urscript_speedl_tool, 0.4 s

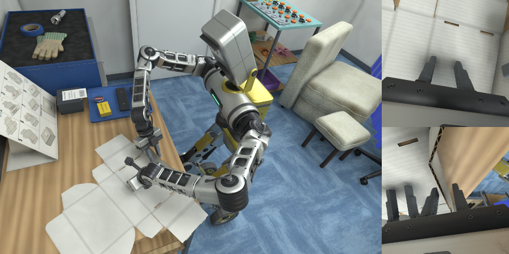R -69 846 591, 31 91 -29, 69 0 73, 30. L -140 884 495, -39 85 35, 68 1 73, 39. Base. Camera 902, 8 73 68, 99 -10 0

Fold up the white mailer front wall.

speedl(in_tool([-0.001, -0.001, 0.002, 0.00, 0.00, 0.00]), a=5) # right
rq_move(255) # right
speedl(in_tool([0.004, -0.002, -0.003, 0.00, 0.00, 0.00]), a=5) # left
rq_move(163) # left
set_base([0.000, 0.000, 0.000])
